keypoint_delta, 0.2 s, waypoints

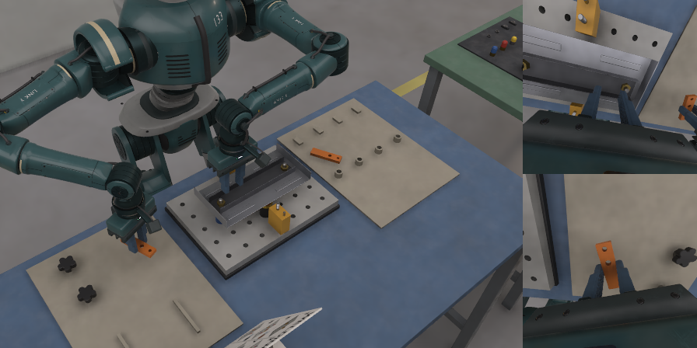R -257 1053 785, 0 100 -1, -52 0 -86, 23. L -42 982 911, -2 100 0, -77 -2 -64, 31. Base. Camera 1971, 2 72 69, 100 -3 0

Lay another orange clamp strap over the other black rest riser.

R560440559471500484529500520 L609490599506501490498499514 B500500500
